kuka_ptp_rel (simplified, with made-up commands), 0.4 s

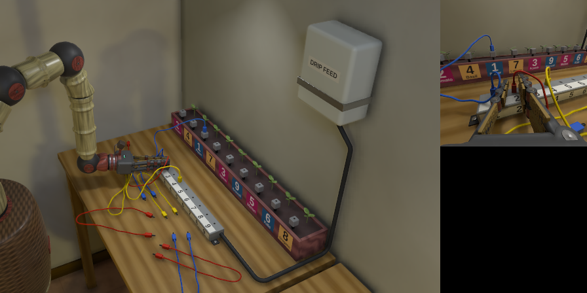R joints -40 49 30 103 -137 83 1, 637 259 65, 99 -6 -14, -6 -100 1, 24. Torso joints 261. Base. Camera 344 -1210 1141, 28 78 -56, 95 -31 3

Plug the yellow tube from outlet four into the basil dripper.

PTP_REL {A1 -1.73, A2 -1.09, A3 1.01, A4 1.69, A5 1.61, A6 1.13, A7 1.17}
